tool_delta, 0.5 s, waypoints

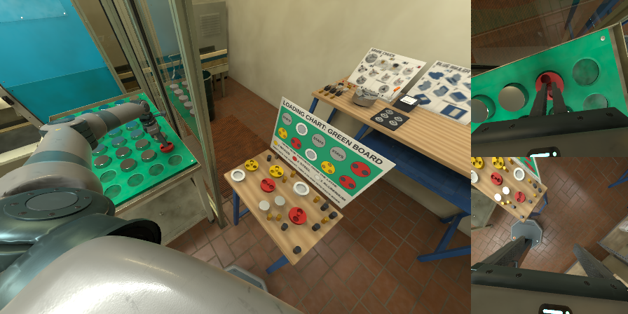R 444 279 23, 0 100 0, 91 0 -42, 128. L -418 696 685, 12 99 6, 44 0 -90, 13. Base. Head 25 50. Camera 763, 0 77 64, 100 0 0

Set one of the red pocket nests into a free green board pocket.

R500501500500500500500 L499500513499500502487 B500500501 E501501
